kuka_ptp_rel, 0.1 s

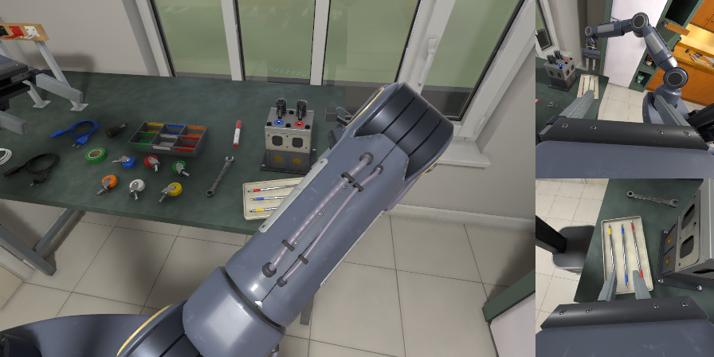R joints 40 54 14 55 1 83 56, 526 -404 97, -4 58 -81, 100 7 0, 28. L joints -1 16 0 98 46 83 81, 398 57 387, -19 -90 -39, -97 12 20, 110. Torso joints 536. Camera 7 -300 626, 69 3 -73, 0 -100 -4

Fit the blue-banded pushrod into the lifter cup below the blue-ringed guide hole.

R: PTP_REL {A1 0.03, A2 0.97, A3 -0.20, A4 1.03, A5 -0.02, A6 -1.96, A7 -0.37}
